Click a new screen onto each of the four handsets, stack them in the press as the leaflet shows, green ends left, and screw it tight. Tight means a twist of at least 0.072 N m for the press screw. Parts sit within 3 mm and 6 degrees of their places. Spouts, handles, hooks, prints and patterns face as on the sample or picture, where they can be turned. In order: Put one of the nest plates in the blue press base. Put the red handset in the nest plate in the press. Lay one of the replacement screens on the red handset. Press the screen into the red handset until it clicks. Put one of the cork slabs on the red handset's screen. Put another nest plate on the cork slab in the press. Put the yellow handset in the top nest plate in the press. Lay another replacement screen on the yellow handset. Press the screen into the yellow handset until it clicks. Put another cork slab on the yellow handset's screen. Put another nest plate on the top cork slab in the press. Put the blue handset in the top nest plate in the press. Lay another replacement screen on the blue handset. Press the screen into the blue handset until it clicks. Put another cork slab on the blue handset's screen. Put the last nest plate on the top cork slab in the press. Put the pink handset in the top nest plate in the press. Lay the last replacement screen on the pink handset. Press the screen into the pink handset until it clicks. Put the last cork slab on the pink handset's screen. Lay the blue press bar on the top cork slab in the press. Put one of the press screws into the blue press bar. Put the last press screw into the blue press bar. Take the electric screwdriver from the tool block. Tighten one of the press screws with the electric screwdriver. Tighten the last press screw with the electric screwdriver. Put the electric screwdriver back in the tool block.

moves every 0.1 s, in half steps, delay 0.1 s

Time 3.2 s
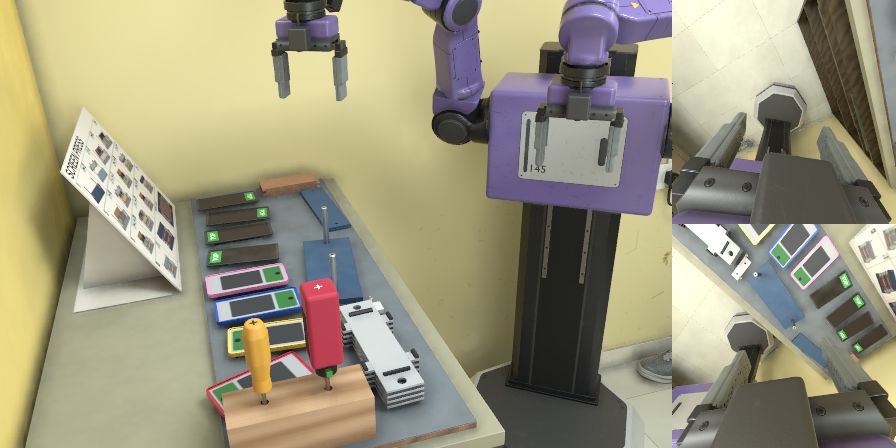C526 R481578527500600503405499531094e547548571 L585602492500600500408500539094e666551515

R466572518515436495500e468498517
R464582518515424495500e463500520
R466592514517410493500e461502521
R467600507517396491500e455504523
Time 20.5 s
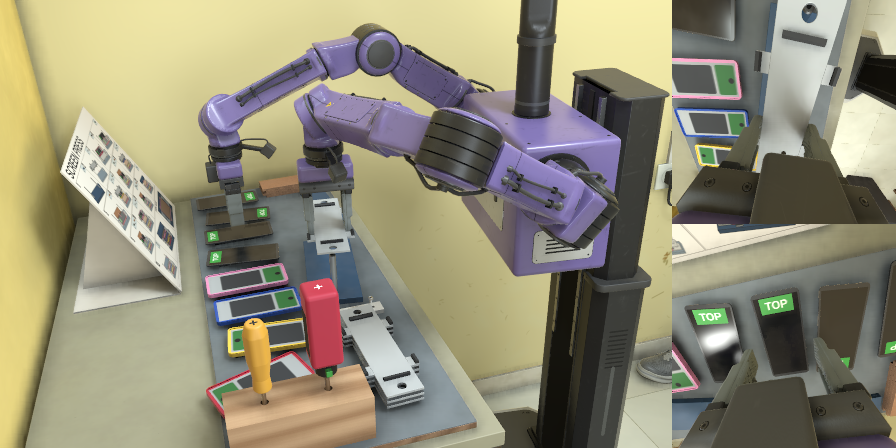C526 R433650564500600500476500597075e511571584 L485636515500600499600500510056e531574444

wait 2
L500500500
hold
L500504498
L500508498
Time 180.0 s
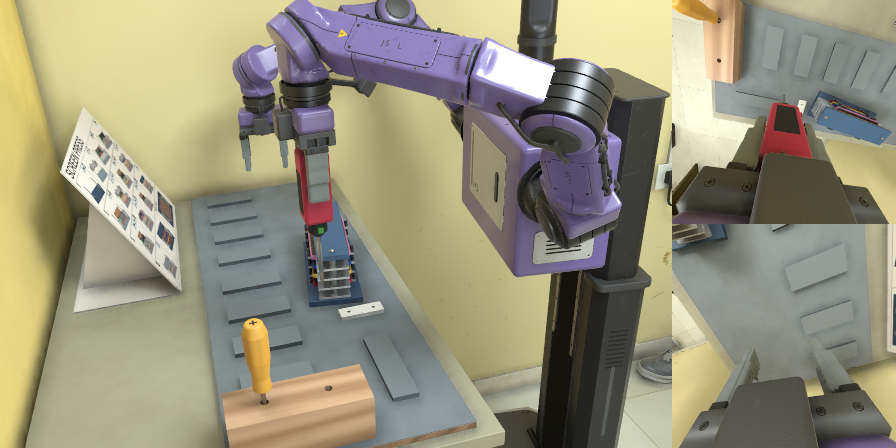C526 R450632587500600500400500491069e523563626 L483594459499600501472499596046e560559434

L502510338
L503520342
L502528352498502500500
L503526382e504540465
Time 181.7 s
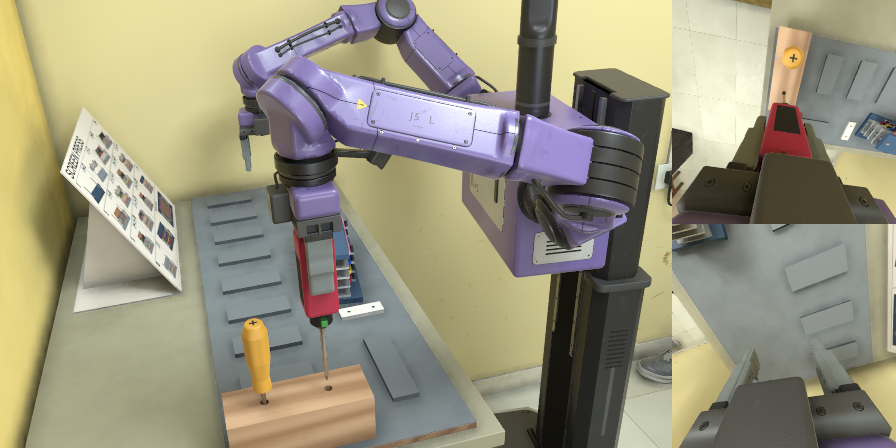C526 R450632587500600500400500491069e523563626 L485604417500600501476499597046e565573419

L502538502
L500544502
L502554500
L500560500e509534478
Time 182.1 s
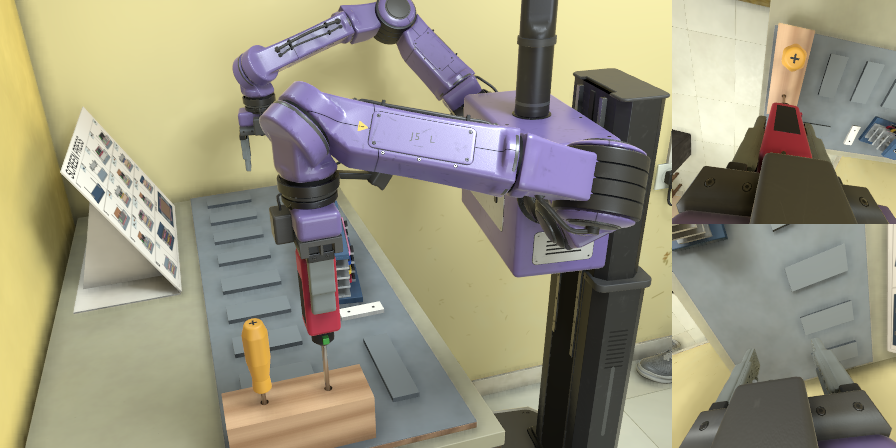C526 R450632587500600500400500491069e523563626 L485611417500600500476500597046e566576417

L500558500e507534479
L500550500
L500536500
L500524502
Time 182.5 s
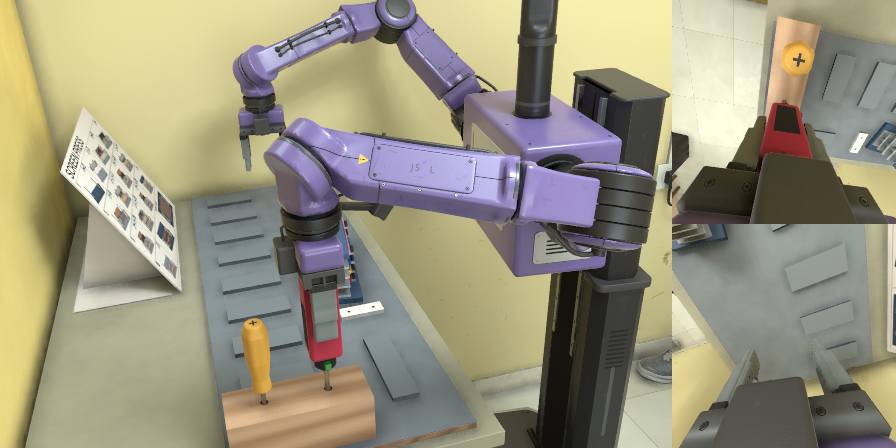C526 R450632587500600500400500491069e523563626 L485620417500600501476499597046e567582414

hold
hold
hold
L500500500500500500524
hold
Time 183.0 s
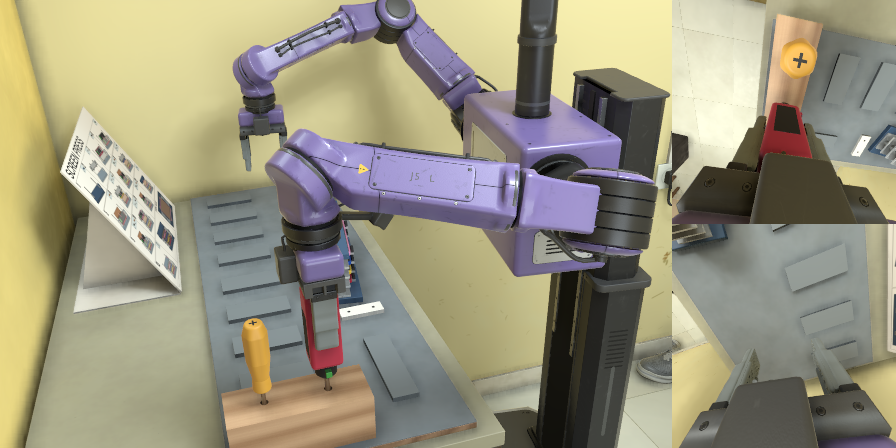C526 R450632587500600500400500491069e523563626 L485623417500600500476500597046e567583413

hold
hold
L500498500
L500490500
L500474500
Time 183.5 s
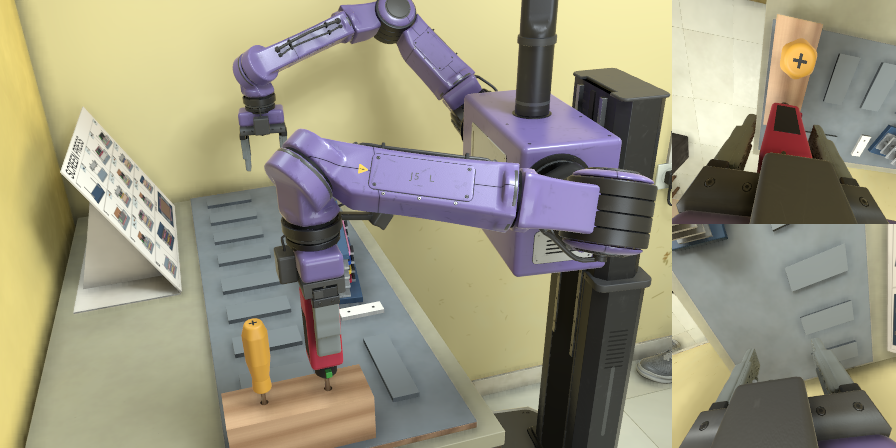C526 R450632587500600500400500491069e523563626 L485623417500600500476500597070e567583413

L500448500
L502424500
L502406502e490456528
L505398503e491454532
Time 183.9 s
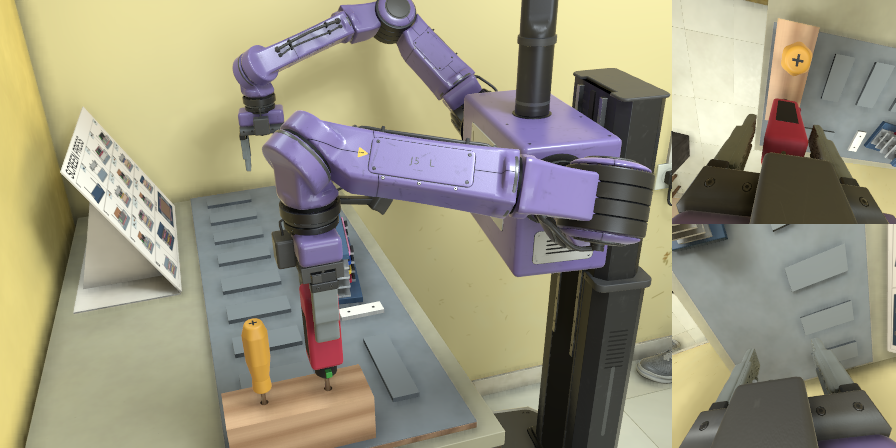C526 R450632587500600500400500491069e523563626 L485616417500600501476499597070e567579415

L519406505
L540422508
L567450513
L584472519e565514477
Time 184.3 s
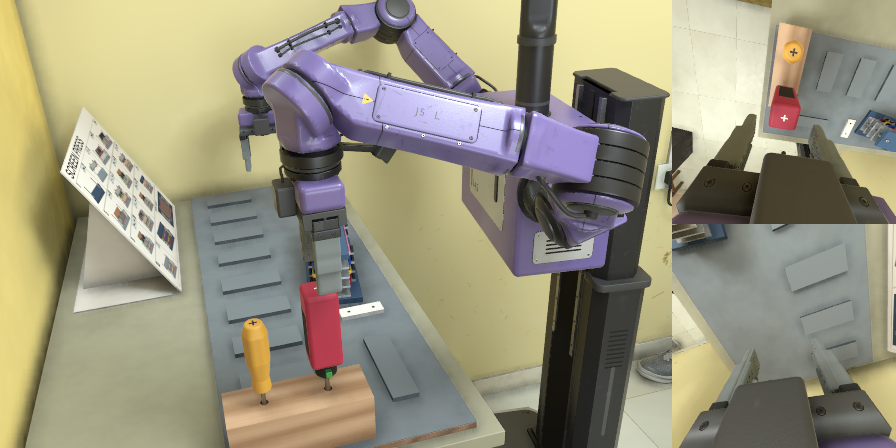C526 R450632587500600500400500491069e523563626 L487600418500600500476500597070e567572419

L580490517e555536467
L561498512500500500500e535544468
L534500507e517532479
hold
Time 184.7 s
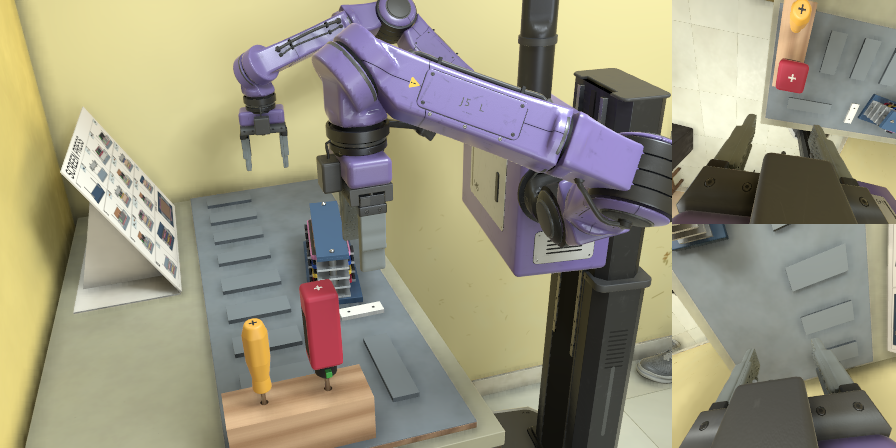C526 R450632587500600500400500491069e523563626 L500596421499600500476500597070e576576415

hold
hold
hold
hold
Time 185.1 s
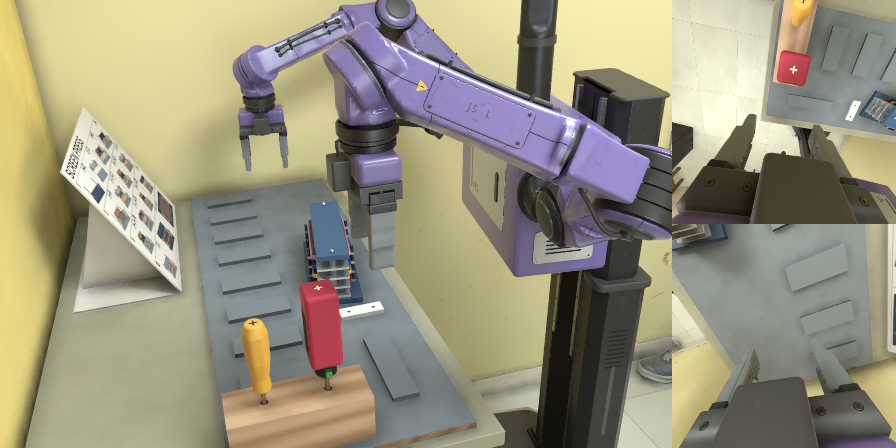C526 R450632587500600500400500491069e523563626 L502596421500600500476500597070e577578414

hold
hold
L500500500
hold
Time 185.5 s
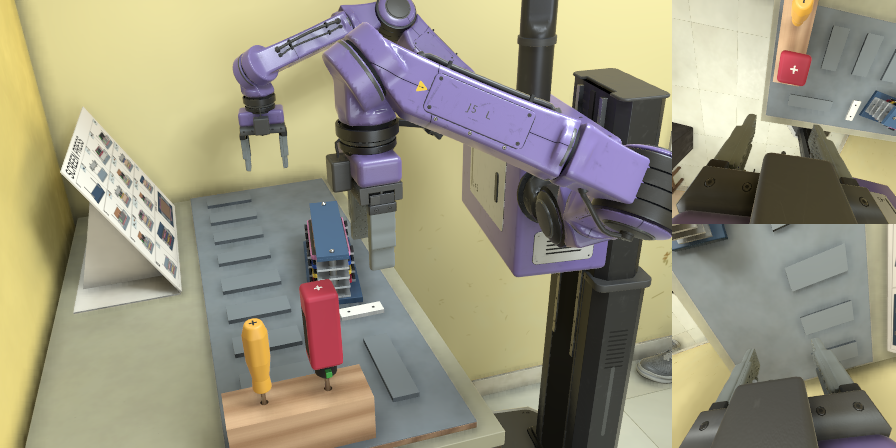C526 R450632587500600500400500491069e523563626 L502596421500600500476500597070e577578414

hold
hold
hold
hold
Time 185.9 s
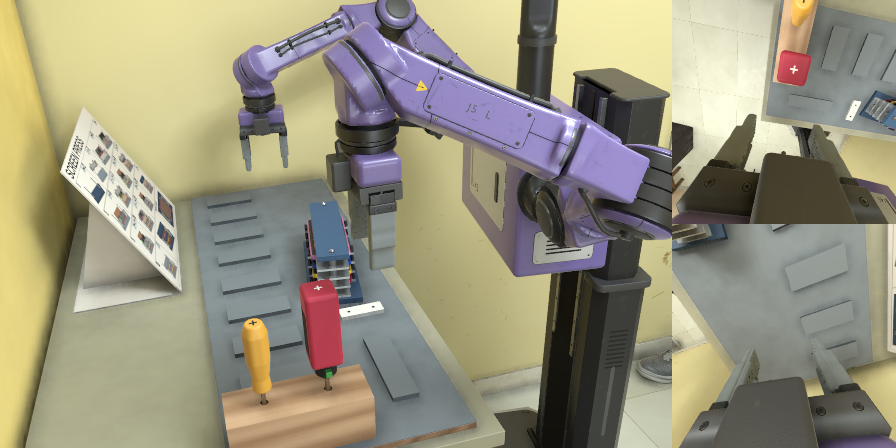C526 R450632587500600500400500491069e523563626 L502596421500600500476500597070e577578414

done
